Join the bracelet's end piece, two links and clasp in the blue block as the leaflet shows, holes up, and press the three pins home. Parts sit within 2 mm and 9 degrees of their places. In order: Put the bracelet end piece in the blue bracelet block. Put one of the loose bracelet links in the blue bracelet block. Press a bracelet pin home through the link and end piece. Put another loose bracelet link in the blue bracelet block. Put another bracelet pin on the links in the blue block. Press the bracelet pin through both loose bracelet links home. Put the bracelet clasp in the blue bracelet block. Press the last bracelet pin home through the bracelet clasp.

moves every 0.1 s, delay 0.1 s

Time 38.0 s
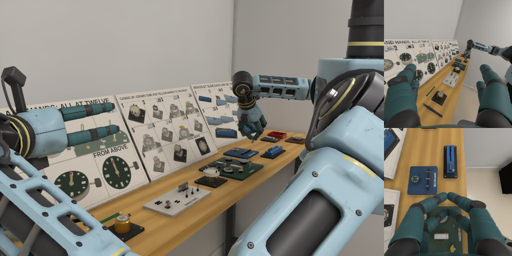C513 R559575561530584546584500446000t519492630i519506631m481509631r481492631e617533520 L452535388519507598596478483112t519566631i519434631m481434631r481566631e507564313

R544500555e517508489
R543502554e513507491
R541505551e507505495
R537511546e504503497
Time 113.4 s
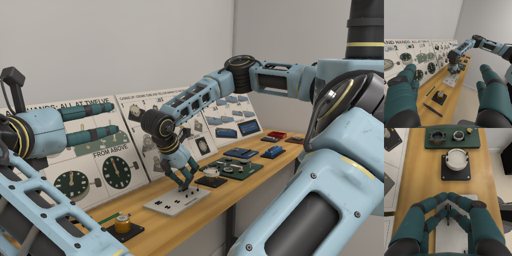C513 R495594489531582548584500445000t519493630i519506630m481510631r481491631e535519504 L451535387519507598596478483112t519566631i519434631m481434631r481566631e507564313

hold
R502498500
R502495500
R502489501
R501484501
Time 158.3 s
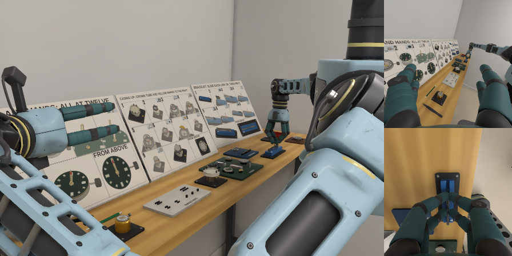C513 R585592597496600494584500445000t519495631i519507631m481509631r481491631e604528525 L452535388519507598596478483112t519566631i519434631m481434631r481566631e507564313

R500501499
hold
R500501498
R501500498
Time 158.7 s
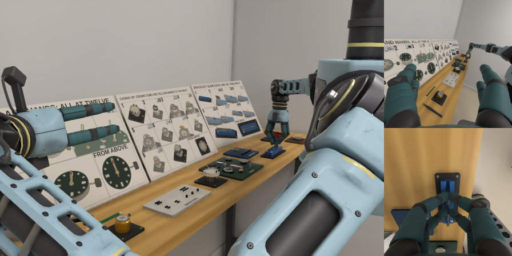C513 R585592597496600494584500445000t519495631i519507631m481509631r481491631e604528526 L452535388519507598596478483112t519566631i519434631m481434631r481566631e507564313

hold
hold
hold
hold
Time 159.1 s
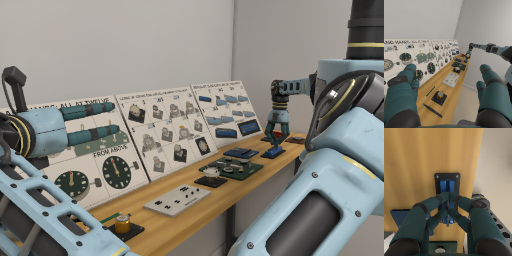C513 R585592597496600494584500445000t519495631i519507631m481509631r481491631e604528525 L452535388519507598596478483112t519566631i519434631m481434631r481566631e507564313

hold
hold
R500499498
R499499498
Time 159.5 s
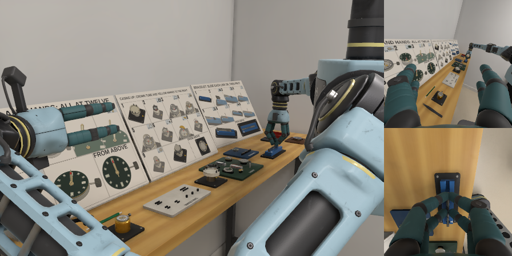C513 R585592597496600494584500445000t519495631i519507631m481509631r481491631e604528525 L452535388519507598596478483112t519566631i519434631m481434631r481566631e507564313

R499499497
R499498497
hold
hold
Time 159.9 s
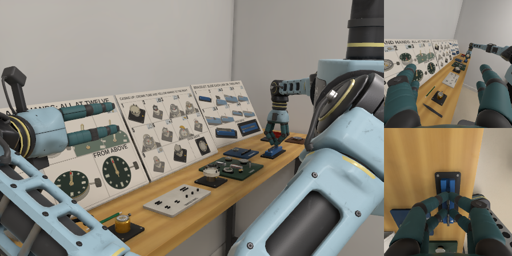C513 R585592596496600494584500445000t519495631i519507631m481509631r481491631e605529525 L452535388519507598596478483112t519566631i519434631m481434631r481566631e507564313

R501499499
hold
R501499500
hold
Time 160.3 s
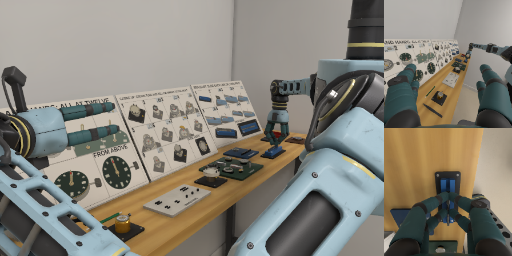C513 R585592596496600494584500445000t519495631i519507631m481509631r481491631e604528525 L452535388519507598596478483112t519566631i519434631m481434631r481566631e507564313

hold
hold
hold
hold
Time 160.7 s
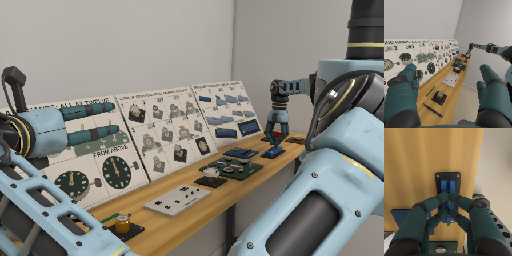C513 R585592597496600494584500445000t519495631i519507631m481509631r481491631e604528525 L452535388519507598596478483112t519566631i519434631m481434631r481566631e507564313

hold
hold
hold
R501499498
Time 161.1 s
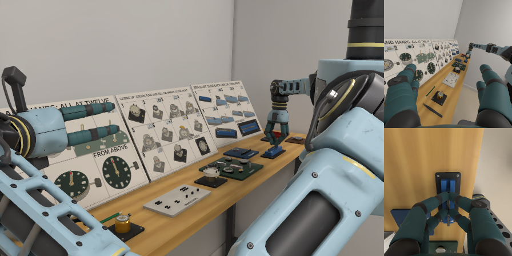C513 R585592597496600494584500445000t519495631i519507631m481509631r481491631e604528525 L452535388519507598596478483112t519566631i519434631m481434631r481566631e507564313

hold
R501499497
R500499497
hold
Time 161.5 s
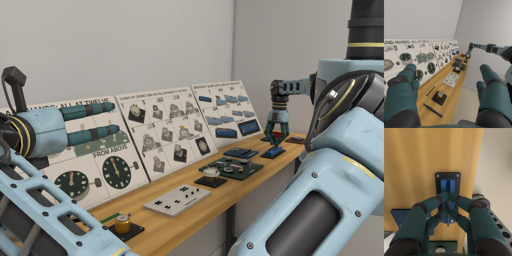C513 R585592596496600494584500445000t519495631i519507631m481509631r481491631e605529525 L452535388519507598596478483112t519566631i519434631m481434631r481566631e507564313

hold
hold
hold
hold
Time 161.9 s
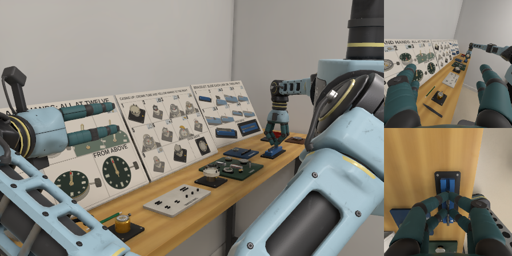C513 R585592596496600494584500445000t519495631i519507631m481509631r481491631e605529525 L452535388519507598596478483112t519566631i519434631m481434631r481566631e507564313

hold
hold
R501499499
R502499500
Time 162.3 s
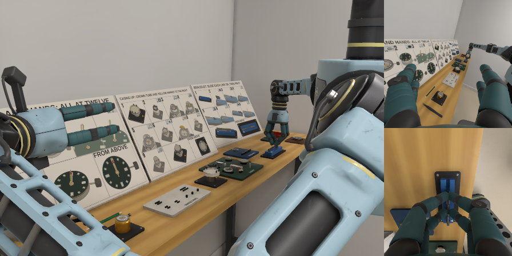C513 R585592596496600494584500445000t519495631i519507631m481509631r481491631e605529525 L452535388519507598596478483112t519566631i519434631m481434631r481566631e507564313

hold
R502499500
hold
hold
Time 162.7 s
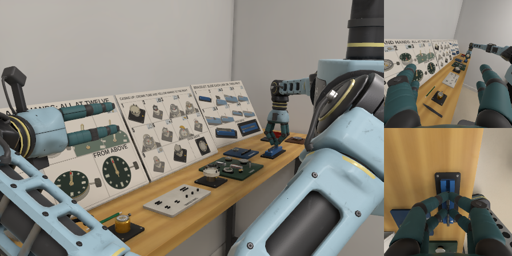C513 R585592597496600494584500445000t519495631i519507631m481509631r481491631e604528525 L452535388519507598596478483112t519566631i519434631m481434631r481566631e507564313

R501499499
hold
hold
hold
